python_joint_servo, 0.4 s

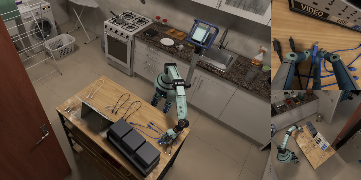R joints -41 62 53 128 -57 6, 627 370 51, 55 -31 -77, -46 -89 2, 7, tips 0 -17 146, 6 6 145, -5 7 143. Torso joints 291. Base. Camera 1502 632 1574, -57 -40 -72, -62 78 6
arm.servo_j([-0.720, 1.084, 0.926, 2.240, -0.986, 0.107])
arm.gripper.move(0.007)
arm.move_thumb(0.000, -0.017, 0.146)
arm.move_index(0.006, 0.006, 0.145)
arm.move_middle(-0.005, 0.007, 0.143)
torso.move(0.291)
base.move(0.000, 0.000, 0.000)

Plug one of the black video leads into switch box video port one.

arm.servo_j([-0.725, 0.991, 0.994, 2.236, -0.979, 0.118])
arm.gripper.move(0.000)
arm.move_thumb(0.000, 0.000, 0.137)
arm.move_index(-0.012, -0.006, 0.131)
arm.move_middle(0.008, -0.004, 0.133)
